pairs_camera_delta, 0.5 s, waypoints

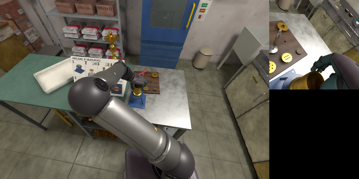R 21 -19 818, -1 62 79, 95 -24 20, 55, tips 15 12 125, 23 82 125, 6 82 125, -10 39 63, -21 39 58. Base. Head -6 52. Camera 810, 0 -62 -79

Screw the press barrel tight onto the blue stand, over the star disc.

position x=-1 y=+1 z=-1 rotation rx=+0.5 ry=-38.6 rz=-50.1 grip=-1 thumb thumb_x=+0 thumb_y=+0 thumb_z=+0 index index_x=+0 index_y=+0 index_z=+0 ring ring_x=+0 ring_y=+1 ring_z=+3 little little_x=+0 little_y=+0 little_z=+2 | base forward=+0 left=+0 turn_left=+0.0
